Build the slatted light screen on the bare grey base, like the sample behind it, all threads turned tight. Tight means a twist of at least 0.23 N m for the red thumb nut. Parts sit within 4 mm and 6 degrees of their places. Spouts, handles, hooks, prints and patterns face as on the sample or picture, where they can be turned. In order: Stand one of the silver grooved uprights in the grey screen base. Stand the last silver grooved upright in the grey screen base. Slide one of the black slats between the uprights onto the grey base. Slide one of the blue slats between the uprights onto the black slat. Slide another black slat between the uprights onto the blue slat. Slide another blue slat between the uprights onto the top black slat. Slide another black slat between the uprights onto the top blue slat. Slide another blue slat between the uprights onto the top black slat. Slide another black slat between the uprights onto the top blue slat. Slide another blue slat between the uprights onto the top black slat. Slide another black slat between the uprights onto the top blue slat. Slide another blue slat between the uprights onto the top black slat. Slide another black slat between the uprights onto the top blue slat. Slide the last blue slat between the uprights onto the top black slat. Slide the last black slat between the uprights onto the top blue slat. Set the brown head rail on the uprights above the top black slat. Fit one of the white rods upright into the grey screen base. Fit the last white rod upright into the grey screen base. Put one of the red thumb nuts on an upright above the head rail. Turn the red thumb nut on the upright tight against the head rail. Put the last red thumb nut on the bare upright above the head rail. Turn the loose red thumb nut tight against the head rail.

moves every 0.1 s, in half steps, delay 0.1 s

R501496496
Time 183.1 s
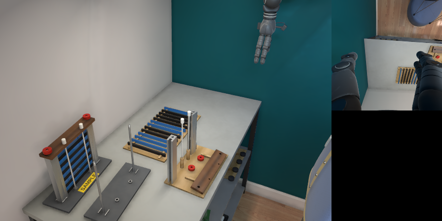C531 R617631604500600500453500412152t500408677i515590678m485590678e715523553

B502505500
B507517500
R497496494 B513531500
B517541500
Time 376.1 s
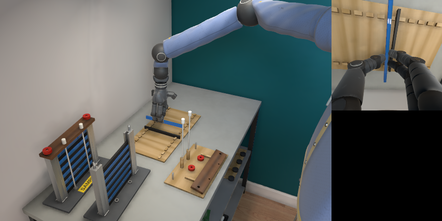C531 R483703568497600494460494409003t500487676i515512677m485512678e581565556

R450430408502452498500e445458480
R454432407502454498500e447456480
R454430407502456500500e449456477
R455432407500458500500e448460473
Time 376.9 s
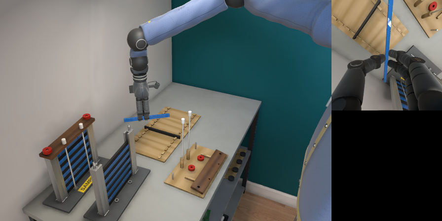C531 R464676532500600497519497402003t500487676i515512677m485512678e562545546

R457436402500466500500
R458436400500464500500
R460440400502464500500
R463446395502464500500
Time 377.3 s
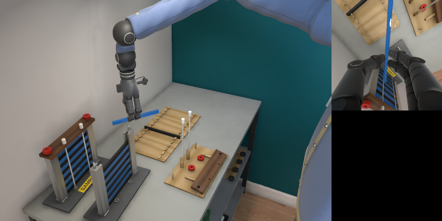C531 R454661509501600498547498412003t500487676i515512677m485512678e551536538

R467454390500462500500e443470450
R470460388500460500500e445470447
R474464387500458500500e444472444
R479472382500456500500e446478443
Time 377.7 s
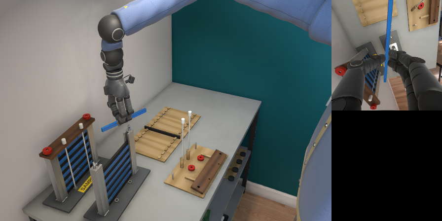C531 R447652489501600499567499426003t500487676i515512677m485512678e539528527

R480476386500458502500e448482443
R485490401500464502500e454494450
R489504421500472500500e461504459
R493524452498482500500e470518473
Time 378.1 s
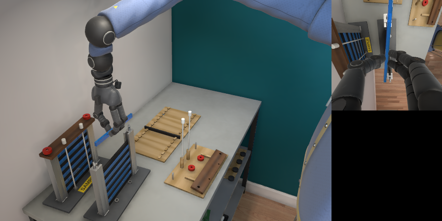C531 R442647463501600500588500453003t500487676i515512677m485512678e528523515

R497542476498492500500
R500546492
R502540498500500500500
R502522498
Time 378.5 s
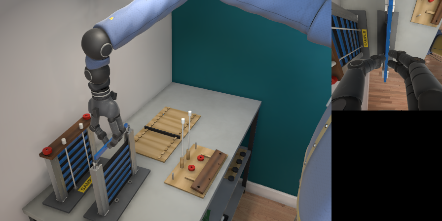C531 R440655456501600500592499461003t500487676i515512677m485512678e524527512

hold
hold
hold
R502500498
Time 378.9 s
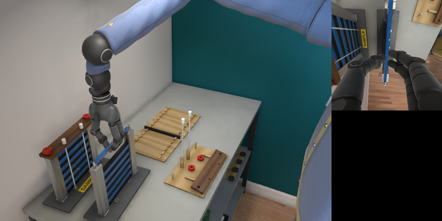C531 R440658456501600500592499461003t500487676i515512677m485512678e523529512

R502502498500500498500
R500504498501498496500
R499504496
R501508496
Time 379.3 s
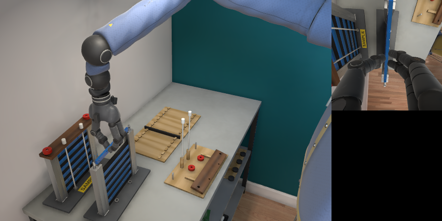C531 R441659457502600499592498461003t500487676i515512677m485512678e522530511

R504510497
R502512498
R502514498
R501518496
